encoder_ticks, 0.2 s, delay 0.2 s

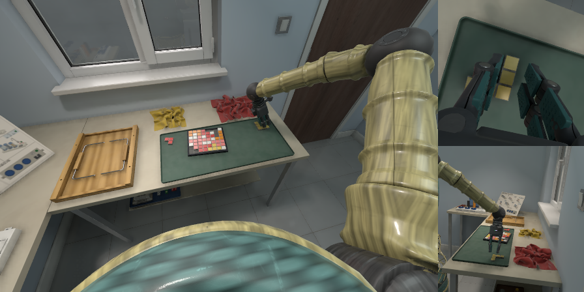R joints 114 38 36 89 -89 -69 132, 820 -433 63, 2 -42 -91, -100 -6 0, 33. Torso joints 655. Camera 127 -17 701, 65 -13 -75, -20 -98 0
3342,2485,2456,3062,1030,1264,3549,33,655

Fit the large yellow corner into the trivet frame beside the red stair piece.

3327,2481,2446,3051,1024,1280,3550,33,655
